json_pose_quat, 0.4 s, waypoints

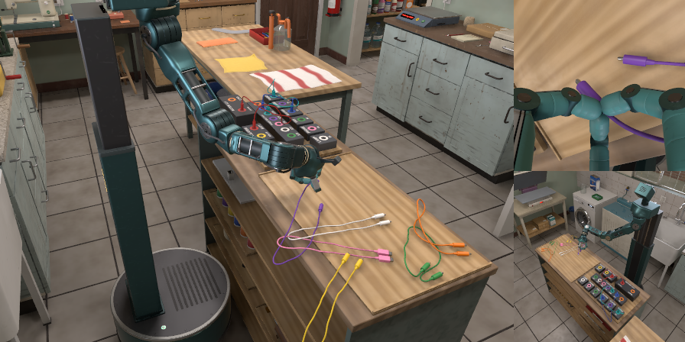R 422 -413 973, 41 20 -89, -83 -33 -45, 2, tips 0 -7 132, 9 5 135, -9 5 135. Base. Camera -180 -1329 1717, 34 77 -54, 92 -40 1
{"arm": {"position": [0.422, -0.413, 0.973], "rotation": [0.201, -0.807, 0.542, -0.116], "gripper": 0.002, "thumb": [0.000, -0.007, 0.132], "index": [0.009, 0.005, 0.135], "middle": [-0.009, 0.005, 0.135]}, "base": [0.000, 0.000, 0.000]}

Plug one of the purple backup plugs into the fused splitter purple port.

{"arm": {"position": [0.467, -0.335, 1.031], "rotation": [0.216, -0.836, 0.505, 0.025], "gripper": 0.000, "thumb": [0.000, 0.000, 0.129], "index": [-0.005, -0.003, 0.123], "middle": [0.005, -0.003, 0.124]}}
